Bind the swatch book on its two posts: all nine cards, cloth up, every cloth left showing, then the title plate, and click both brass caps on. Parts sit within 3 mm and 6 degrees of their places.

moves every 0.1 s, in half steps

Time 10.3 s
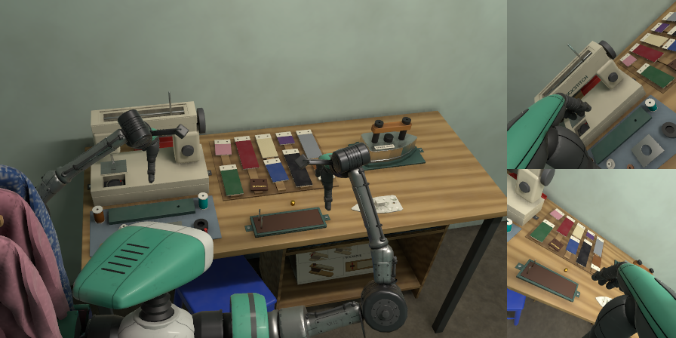C542 R555731486500600501493499600096t515488623i521606624m504606625r487607622l472604602e582745411 L445729503500600500507500400096t515512623i521394624m504394625r487393622l472396602e380725449

hold
B500498501
B500494505
B500487511
R503500499 B499480516
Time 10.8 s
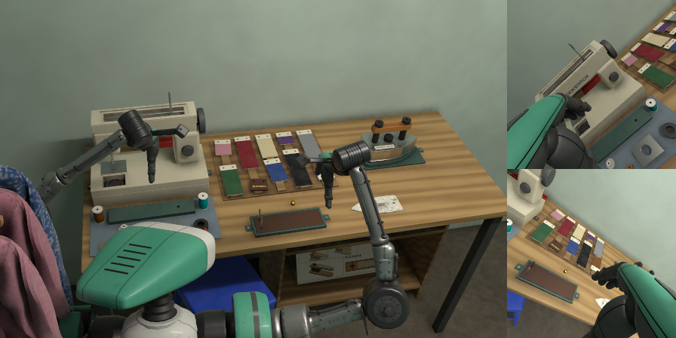C542 R555730488500600501491499600096t515488623i521606624m504606625r487607622l472604602e583745413 L445729503500600500509500400096t515512623i521394624m504394625r487393622l472396602e381725447

B499474521
B499468526
L501498498 B500462531
B500456536
B500452540
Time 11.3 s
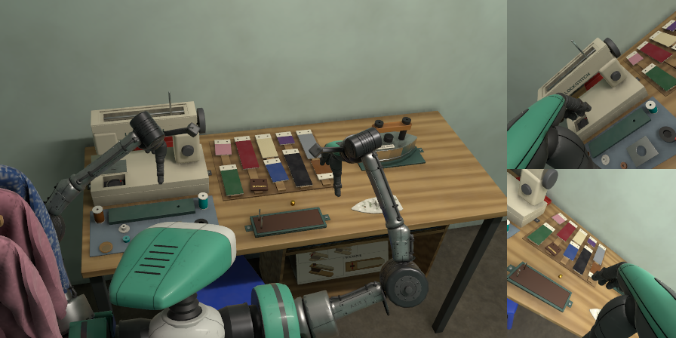C542 R561731499500600500480500598096t515488623i521606624m504606625r487607622l472604602e596745426 L450730502500600500520500402096t515512623i521394624m504394625r487393622l472396602e391725440

B500447543
B500443546
B501440549
B501438552
B501435553
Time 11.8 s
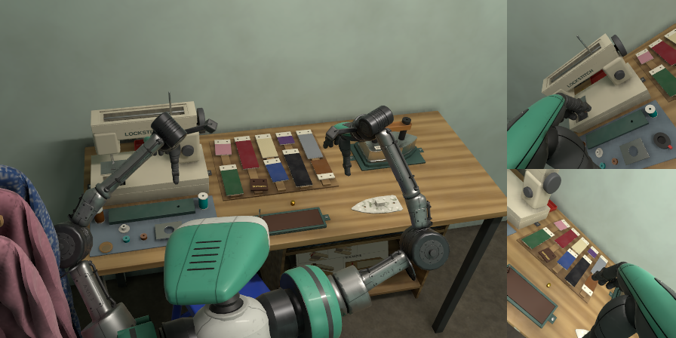C542 R567731519500600500463500593096t515488623i521606624m504606625r487607622l472604602e614745452 L457729502500600499537500407096t515512623i521394624m504394625r487393622l472396602e409725431

B501433554
B501432555
B501433556
B501433555
B501434554
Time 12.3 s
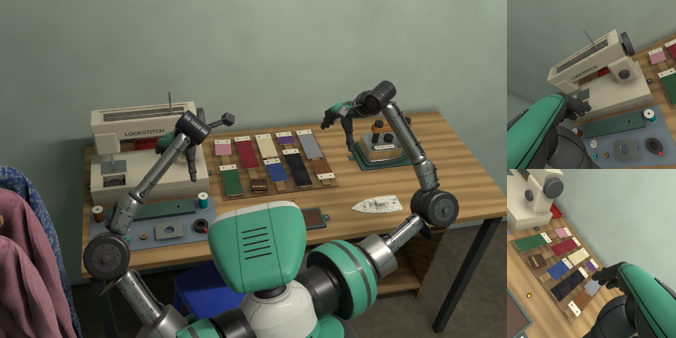C542 R570731542500600500445500584096t515488623i521606624m504606625r487607622l472604602e628745486 L465729503500600499555500416096t515512623i521394624m504394625r487393622l472396602e433725424

B500436552
B500439550
B500441548
B500445546
B500449542
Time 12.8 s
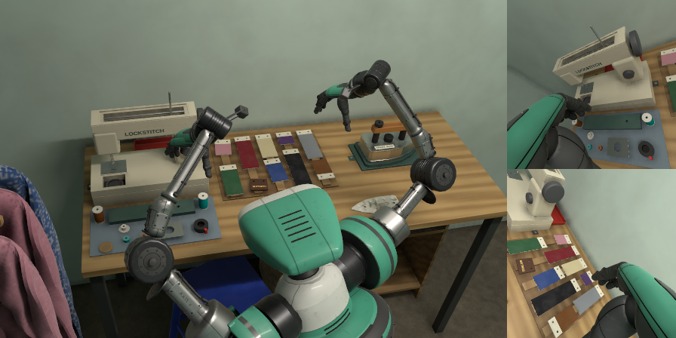C542 R568731562500600500431500572096t515488623i521606624m504606625r487607622l472604602e636745519 L472729506500600499569500427096t515512623i521394624m504394625r487393622l472396602e454725422

B500454537
B500459533
B500465529
B500470525
B499476519
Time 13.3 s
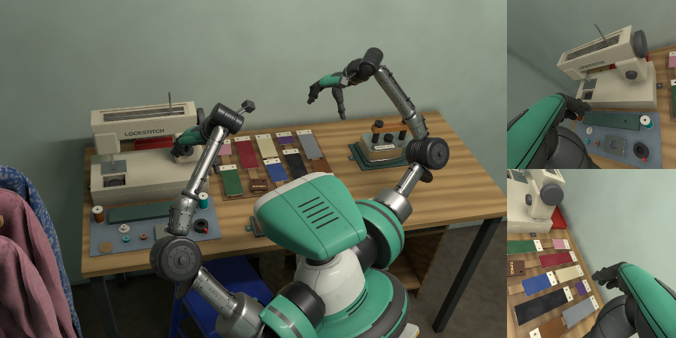C542 R565731575500600500424500564096t515488623i521606624m504606625r487607622l472604602e637745540 L476730508500600499576500435096t515512623i521394624m504394625r487393622l472396602e469725423

B499483514
B500490508
hold
hold
hold
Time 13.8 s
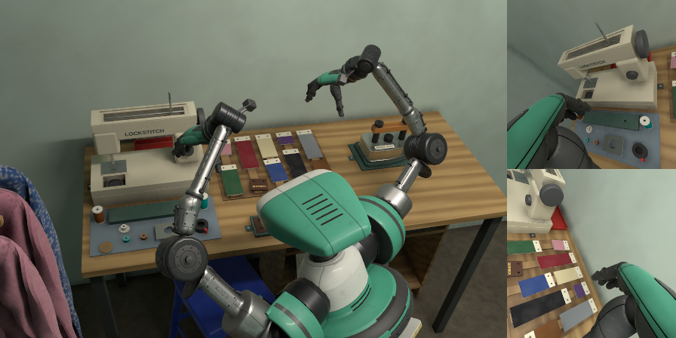C542 R564731577500600500422500563096t515488623i521606624m504606625r487607622l472604602e637745546 L476730508500600499578500437096t515512623i521394624m504394625r487393622l472396602e472725423

hold
hold
hold
hold
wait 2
Ri501500500r500489501l500498501
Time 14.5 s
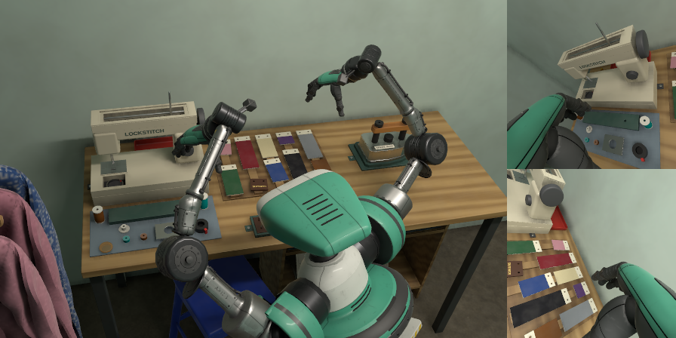C542 R564731577500600500422500563096t515488623i521606624m504606625r487606622l472604602e637745545 L477729508500600499578500437096t515512623i521394624m504394625r487393622l472396602e472725423

Ri502500500m501500500r500458494l502476507
Ri502500500m502500500r502437467l506446496
Rm502500500r503450448l507440468
Rl505463455
Rl501490465
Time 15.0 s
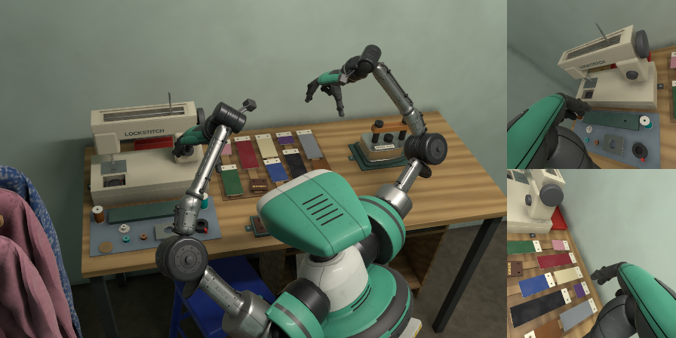C542 R564731577500600500422500563096t515488623i523606624m506606625r490539572l479538570e637745545 L477729508500600499578500437096t515512623i521394624m504394625r487393622l472396602e472725423

Rl500500486
Rr500501495l500501494
R502492497 L504490498e497504508
R505474496502500501500e511472490 L505474496502500501500e493504519
R508454495e519448481 L506454494e496492526
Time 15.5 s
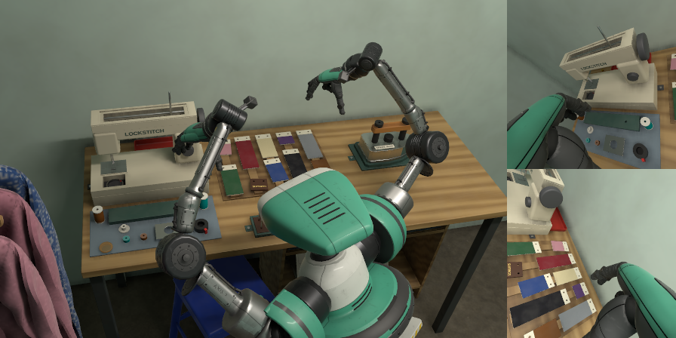C542 R565727577499600501422499563096t515488623i523606624m506606625r490540566l479539560e638743545 L477726508500600500578500437096t515512623i521394624m504394625r487393622l472396602e471726425

R509442494e521432478 L507442493501500503500e503482525
R505444496502500501500e517430480 L505444496e508478526
R500452500e516434482 L500454500e509476520
R496460502e514440485 L496462502e509476512
R496464502e513444487 L496464502e510476511
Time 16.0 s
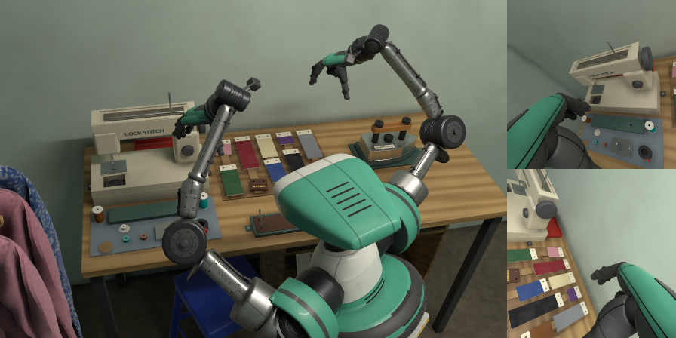C542 R565713576499600501422498563096t515488623i523606624m506606625r490540566l479539560e642724539 L478712507499600500578501437096t515512623i521394624m504394625r487393622l472396602e473719431

R496466502498500499500e512444489 L496466502e509476508
R496474502e512448491 L495476504499500497500e506476501
R495490504e509466496 L494492506e502484497
R495502504 L495504504e498498499
R495504504498500499500
